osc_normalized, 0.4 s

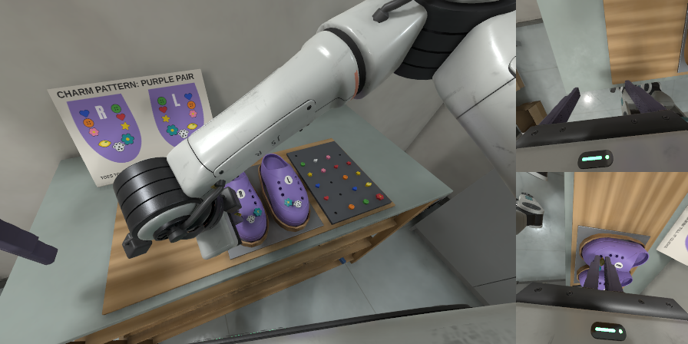R 355 18 949, 38 -20 -90, 90 30 31, 12. L 271 369 1022, 0 0 -100, 22 -98 0, 110. Base. Head -7 49. Camera 147 -9 1334, 65 -8 -76, -12 -99 0

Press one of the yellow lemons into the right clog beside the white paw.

[0.000, 0.003, -0.009, 0.000, 0.000, 0.000, 0.85, 0.000, 0.000, 0.000, 0.000, 0.000, 0.000, -0.72, 0.000, 0.000, 0.000, 0.000, 0.000]
